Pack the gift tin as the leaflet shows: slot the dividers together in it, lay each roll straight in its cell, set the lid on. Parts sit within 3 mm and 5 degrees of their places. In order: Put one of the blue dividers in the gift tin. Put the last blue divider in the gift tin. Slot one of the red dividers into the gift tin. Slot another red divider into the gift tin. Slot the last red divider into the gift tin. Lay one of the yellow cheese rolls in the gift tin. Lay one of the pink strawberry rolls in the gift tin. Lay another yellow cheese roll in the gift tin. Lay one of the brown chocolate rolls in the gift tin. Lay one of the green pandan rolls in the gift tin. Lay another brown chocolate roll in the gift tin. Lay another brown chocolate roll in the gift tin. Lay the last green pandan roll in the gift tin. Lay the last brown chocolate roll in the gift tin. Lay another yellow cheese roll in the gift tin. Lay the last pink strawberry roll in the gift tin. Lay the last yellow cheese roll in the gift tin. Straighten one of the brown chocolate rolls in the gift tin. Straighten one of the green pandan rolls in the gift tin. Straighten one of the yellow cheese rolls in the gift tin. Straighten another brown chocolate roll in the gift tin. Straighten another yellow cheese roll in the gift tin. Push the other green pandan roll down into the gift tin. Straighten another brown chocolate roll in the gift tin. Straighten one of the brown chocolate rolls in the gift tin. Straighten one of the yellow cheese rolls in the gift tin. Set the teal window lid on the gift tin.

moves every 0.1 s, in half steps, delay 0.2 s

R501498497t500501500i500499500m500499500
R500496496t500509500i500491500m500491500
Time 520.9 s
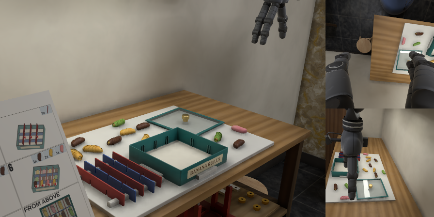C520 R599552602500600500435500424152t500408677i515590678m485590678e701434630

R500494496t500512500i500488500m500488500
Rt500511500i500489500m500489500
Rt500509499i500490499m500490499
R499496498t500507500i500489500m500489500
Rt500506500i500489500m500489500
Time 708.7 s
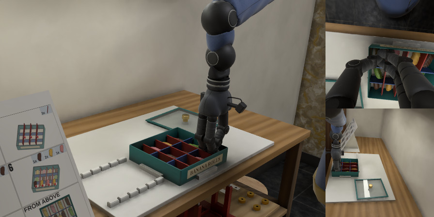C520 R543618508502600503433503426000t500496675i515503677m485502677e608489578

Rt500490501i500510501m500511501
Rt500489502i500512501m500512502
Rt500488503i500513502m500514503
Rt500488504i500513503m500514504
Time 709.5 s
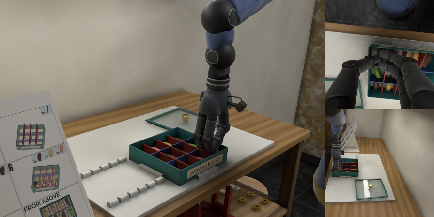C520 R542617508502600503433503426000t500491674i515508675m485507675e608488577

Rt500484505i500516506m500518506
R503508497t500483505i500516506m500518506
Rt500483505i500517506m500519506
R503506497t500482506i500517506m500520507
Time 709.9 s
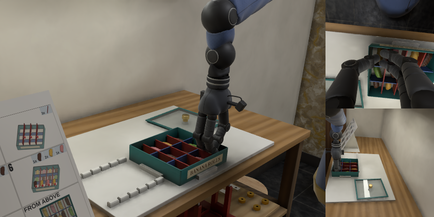C520 R542617508502600503433503426000t500489675i515510676m485509676e608488577

R503502497t500482506i500517506
R503500497t500481506i500518506m500520507
R503500497m500520506
R503498497t500481505
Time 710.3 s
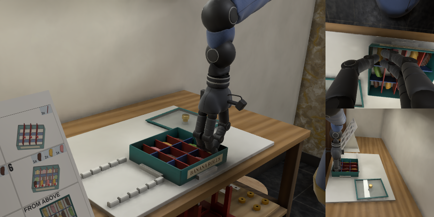C520 R542616508502600503433504426002t500487676i515512678m485512677e608488577

R501496498t500480505i500517504m500521505
R501490498t500478504i500518503m500521504
R501484498m500519503
R501474498t500481503
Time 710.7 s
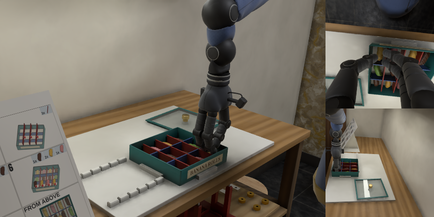C520 R542614508502600503433503426013t500483677i515519680m485518680e609487577

R504464501i500494498m500493498e511460499
R504472501t500490502i500487497m500485496e504460495
R500484497t500509498i500486496m500484496
Rt500516497
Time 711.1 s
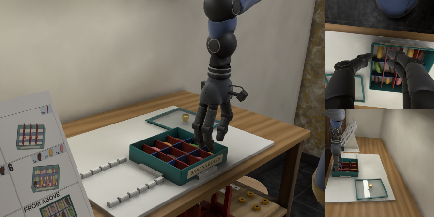C520 R543609508502600503433503426041t500465680i515528681m485530681e610482577

R500498497t500515497i500496499m500495499
R500498497t500509498
R485492480496502505500
R464488459491502508500
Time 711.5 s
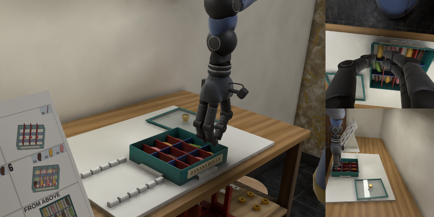C520 R543608508502600503433503426015t500479677i515517678m485517678e609479577

R438488433487502513500e475516495
R420490415483504517500e470524493
R424492419483504517500e474528494
R440492437487502513500
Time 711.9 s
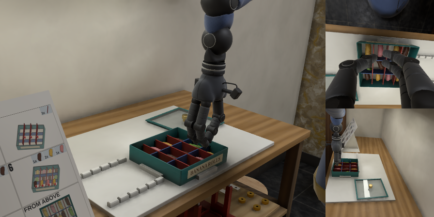C520 R533606498496600496432494427012t500482677i515517678m485516678e606481576

R465492463491502508500
hold
hold
hold
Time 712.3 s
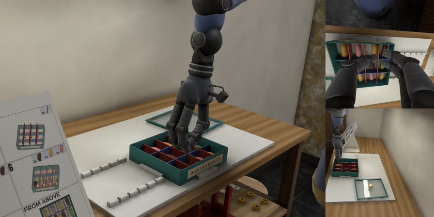C520 R522605487489599488431483429012t500482677i515517678m485516678e599484574

R500498497
Rt500507501i500499502m500499502
Rt500527500i500503507m500502507
Rt500550491i500495508m500495508
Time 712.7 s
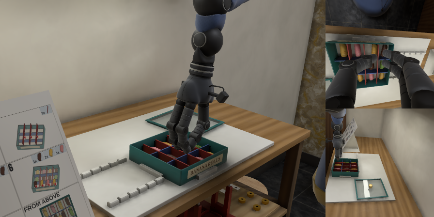C520 R522605487488598487431483429012t500482677i515517678m485516678e600485574

Rt500557482i500494507m500494507
Rt500541483i500493504m500494504
Rt500528484i500492501m500492501
Rt500523486i500491500m500491500
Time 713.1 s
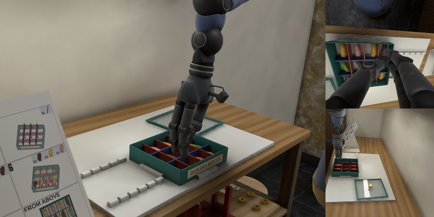C520 R522605487488598487431482429000t500519677i515524689m485524689e600485574

Rt500518488i500491500m500490500
Rt500517487i500491500m500491500
R500506497t500516488i500491499m500491499
R500514497t500518486i500486498m500486498
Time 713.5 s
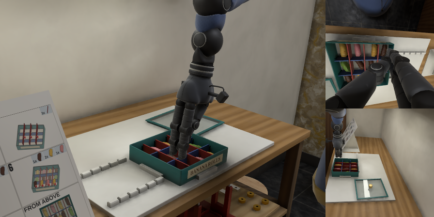C520 R522605487488598487431482429000t500523675i515530692m485530692e600485574

R500514497t500521483i500485498m500485498
Ri500487498m500484497
Rt500524481m500489499
Rt500523481i500490499
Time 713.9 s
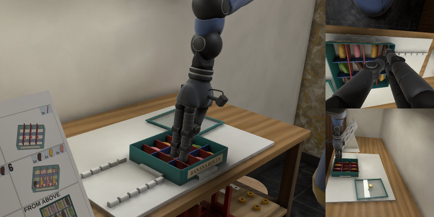C520 R522608487488598487431483429000t500518677i515525691m485525691e600487575

Rt500529477m500491499
R498506493506500505500t500529476i500491499
R495518488513500513500t500529475i500491499m500491499
R494526485514498514500t500523479i500491499m500491499
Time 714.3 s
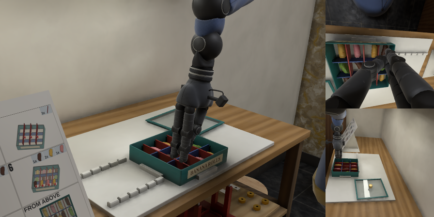C520 R522608487488598488431482429000t500519676i515525691m485525691e600487575

R496526486513500513500t500525477i500491499m500491499
R499520492508500509500t500525477
R501514496t500526477
R501506498t500522480
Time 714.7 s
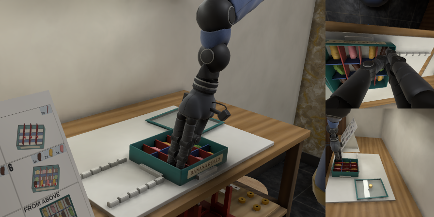C520 R521614485479598496433483428000t500519675i515525691m485525691e595491573

Rt500524478
R501498498t500526479i500490499m500490499
R504498501t500526480i500490499m500490499
R507498504t500527480i500489499m500489499
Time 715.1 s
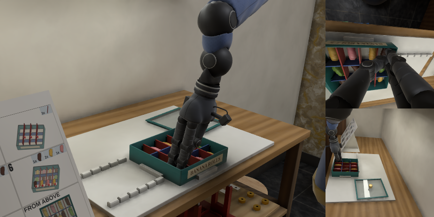C520 R521615485478597497434482427000t500519674i515525691m485525691e595493573

R506498505t500527481
R503498503t500526482i500488498m500488498
Rt500527481
R498494496i500488499m500488499
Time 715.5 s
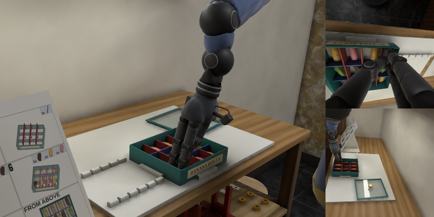C520 R522615486478597497434482427000t500521675i515527692m485526692e597493574

R498488496t500525482i500489499m500489499
R500482497498500496500t500525482i500489499m500489499
R502478501492500491500t500523483
R500472503487500487500t500524483i500484498m500484498
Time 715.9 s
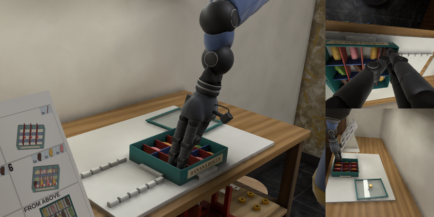C520 R522614486478597497434482427000t500524675i515529692m485529692e597492574

R500466503486500486500
R500472500490500490500t500524483m500484497
Rt500522485
Rt500521485i500485498m500487498
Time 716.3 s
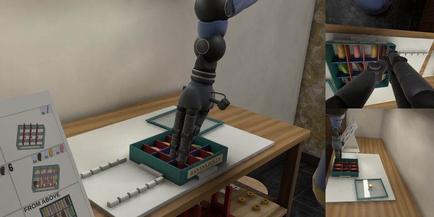C520 R523608487486598488432482429000t500524675i515529692m485529692e600489575

Rt500521484i500486498m500485498
Rt500519485i500486498
Rt500519484i500488499m500483498
R501498498t500521482i500491499m500487499
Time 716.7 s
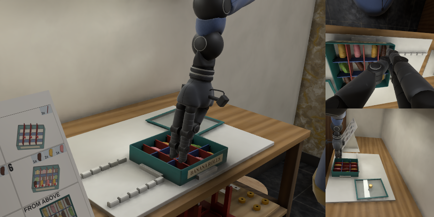C520 R523608487487598488432482429000t500524675i515529692m485529691e600488575

R501500498t500522481m500488499
Rt500522480i500489499m500491499
Ri500491499m500491499
Rt500522480
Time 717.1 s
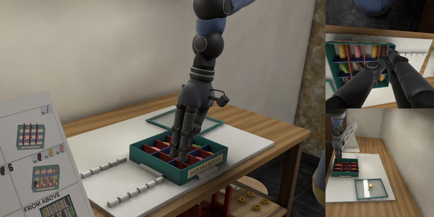C520 R523608487487598488432482429000t500523674i515529692m485529692e600488575

Rt500525476i500487498m500490499
R503502500497500495500t500521481m500492499
R508514506489500488500t500523479
R510524513483500483500t500525476
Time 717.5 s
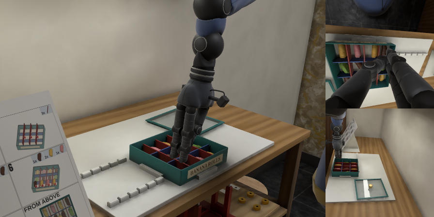C520 R523608487488598488432482429000t500521674i515527692m485528692e600488575

R507526514484500484500t500522480i500490499
R504524508487500487500t500522479
R502522501t500521480i500491499
R501516498
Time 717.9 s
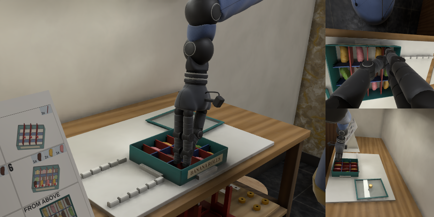C520 R525613489498597477430483431000t500519674i515525691m485526691e603493576

R501508498t500523481i500491499
R501502498t500525482i500490499m500493499
R500500497t500525483i500489498m500492499
R497500495t500525483m500490499
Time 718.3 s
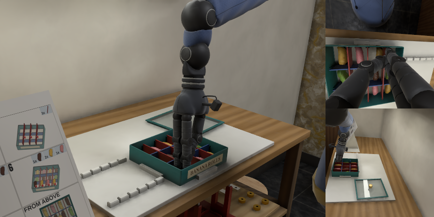C520 R525616490500597475430482431000t500519674i515525691m485526691e603496576

R496500492t500525483i500488498m500487498
R496500492t500525483i500487498m500485498
Rt500525483m500483497
R500494497t500527481i500486498m500481496
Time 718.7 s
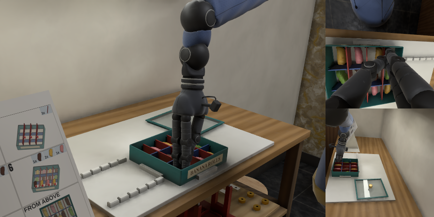C520 R524616489500597475430482431000t500521675i515526691m485526691e602496576

R501488498t500527480m500479496
R501480496502500501500t500526482i500485498m500478495
R499476492508500506500t500525483i500484497m500480496
R496472489513500513500t500524482i500484498m500487498
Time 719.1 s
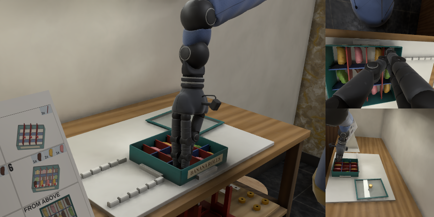C520 R524615489500597476430482431000t500522675i515528692m485526691e602496576

R495468488517500517500t500523482i500485498
R495468488517500517500t500521483m500488499e494472495
Rt500522481i500485498m500489499e497482497
R498494496503500503500t500522481i500485498m500490499
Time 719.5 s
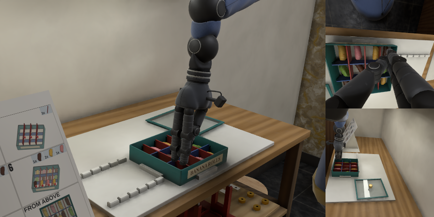C520 R523609487490598485431482430000t500523675i515529692m485527691e602492576

Rt500523480i500486498m500492499
Rt500523479m500491499
R503502500497500497500t500521481i500488499
R508514506490500490500t500521481
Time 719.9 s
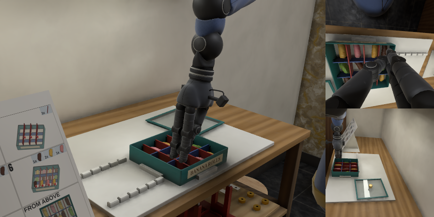C520 R523608487488598487432482429000t500522675i515528692m485528692e601489575

R510524510484500484500t500523479m500492499
R505526512483500483500t500521480i500490499m500493499
R502524507487500487500t500523479m500494499
R502522501t500524478
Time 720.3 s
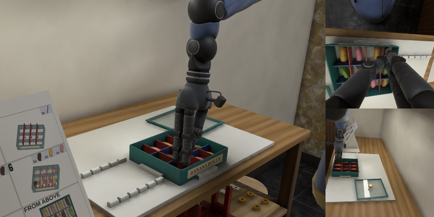C520 R524612489496598480430482430000t500520674i515526691m485527692e603492576

R500516497500500497500t500523479
R500508497
Rt500524480i500490499m500493499
R500498497t500525481m500491499
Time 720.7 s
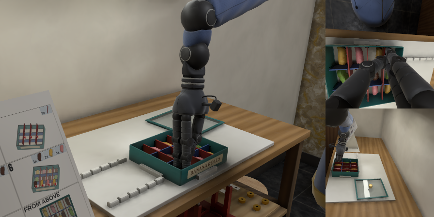C520 R524616489500597476430483431000t500520674i515525691m485526691e603496576

R498498496t500526482i500489498m500489499
R497498495t500527481m500486498
R497498495t500526482i500487498m500485498
Rt500526482m500483497
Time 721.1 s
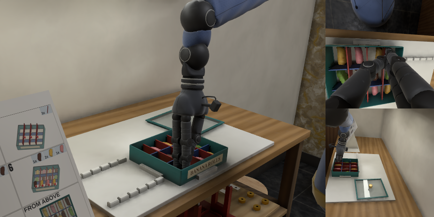C520 R524616489500597476430483431000t500521675i515526691m485526692e602496576

R501496496t500527481m500480496
R501488496t500526481m500478495
R500482497502500501500t500525482m500478495
R498476493506500508500i500484498m500482496e504482498
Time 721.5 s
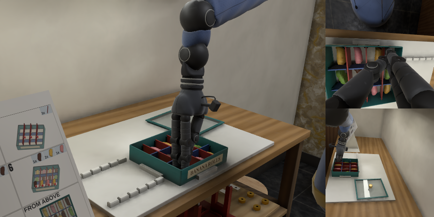C520 R524616489500597476430483431000t500523675i515528692m485526691e602496576

R496472489513500513500t500524484i500483497m500488498e500476497
R496466486517500517500t500524483i500483497m500490499e497472497
R496468489517500517500t500522483i500484498m500491499e497474497
R498482493510500510500t500521484m500491499
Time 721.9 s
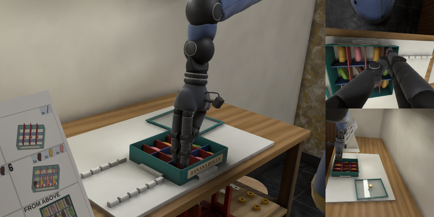C520 R523611488494598482431483430000t500524675i515529692m485526691e602493576

Rt500519484i500484498m500491499
Rt500521483
Rt500522481i500485498m500491499
R501502498498500496500t500522480m500492499
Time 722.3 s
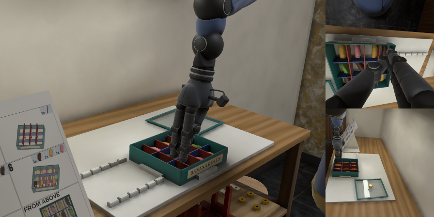C520 R523608487488598487432482429000t500524675i515529692m485528692e601489575

R506514505490500490500t500521481i500486498
R508524509484500484500t500523478
R505526512483500483500t500522479i500487499m500493500
R501524508487500487500t500523478i500488499
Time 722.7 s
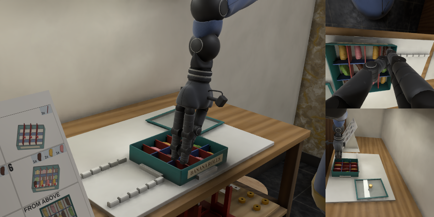C520 R524610488493598483431483430000t500523674i515528692m485527691e602490575

R502524501t500522479m500496500
R503518497m500494500
R500508497t500522481i500488499m500492499
Rt500523482i500488498m500487498
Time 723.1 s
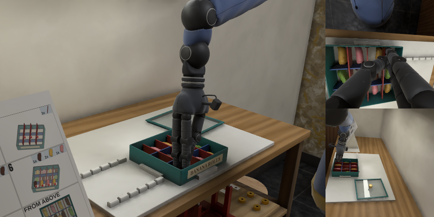C520 R525616489500597475430483431000t500522673i515527692m485528692e603496576

R498500496t500524483i500488498m500486498
R497498495t500524483m500485498
R497498495i500487498m500483498
R497498495t500523483m500479497
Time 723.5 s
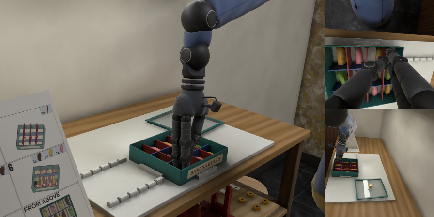C520 R524616489500597476430482431000t500523674i515526691m485527692e603497576

Rt500521485m500473495
R500496497t500522484i500486498m500470493
R500488497t500521486m500469492e502486501
R501478496502500501500i500485498m500468492e504480501
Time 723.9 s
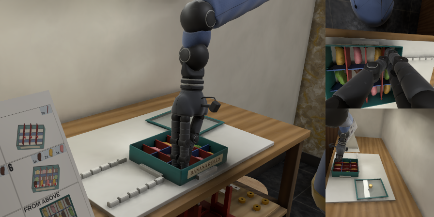C520 R524616489500597476430482431000t500524675i515527691m485527692e602497576

R499474492508500506500t500520487m500471492e500484497
R499474489514500511500i500484497m500486497e500484500
R497466487517500517500t500518488i500487498m500490499e498472499
R496470489516500516500i500487498m500490499
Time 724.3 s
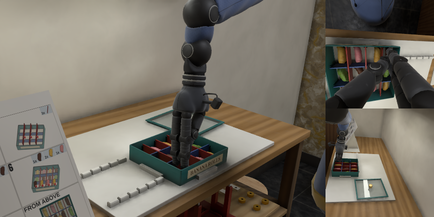C520 R524613488497598479430483431000t500525675i515528692m485525691e602494576

R498484493510500510500t500515490i500489499m500489499
Rt500515489i500491499m500489499
R501498498i500490499
Rt500514488i500488498
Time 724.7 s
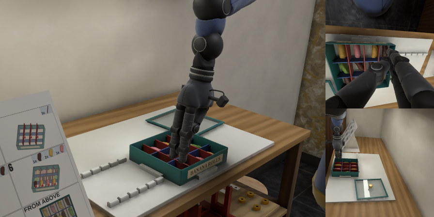C520 R523608487487598488432482429000t500527674i515530692m485530692e601489575

R492496504t500515487i500490499m500489499
R471496525t500516486i500491499m500490499
R454496543t500517485
R446498549t500518483
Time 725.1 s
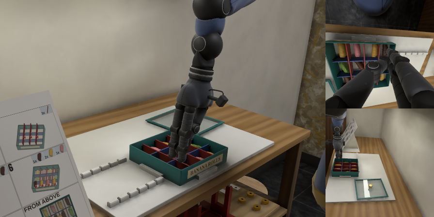C520 R522608488487598487432482429000t500525674i515529691m485530692e601489575

R456500541i500492499e495498496
R475500521t500522479i500493499
Rt500519481m500492499
R500496497t500522478i500495500
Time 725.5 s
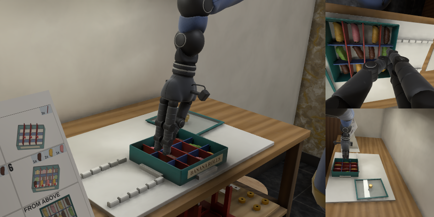C520 R512608498488598487432482429000t500524673i515528691m485529692e601489575

Rt500520480m500493499
Rt500518482
R501500498i500490499
R503508503494500492500t500519481i500489499m500495500
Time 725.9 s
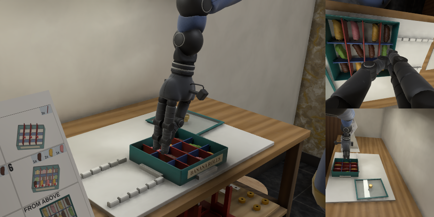C520 R512608498487598487432482429000t500523672i515529692m485528691e601488575

R506518508487500484500t500519482i500489499m500495500
R507524511484500482500t500520481i500489499m500496500
R505526509484500484500t500520482m500491499
R502522504490500490500t500521481m500489499
